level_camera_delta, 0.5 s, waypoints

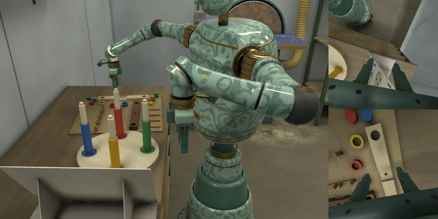R -299 671 1652, 0 100 0, -1 0 100, 60. L 44 475 727, 1 100 -1, 5 -1 -100, 44. Base. Camera 769, -1 45 89, 100 2 0

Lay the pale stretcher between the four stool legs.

R504530502501498501497 L500500500500500500501 B500500500
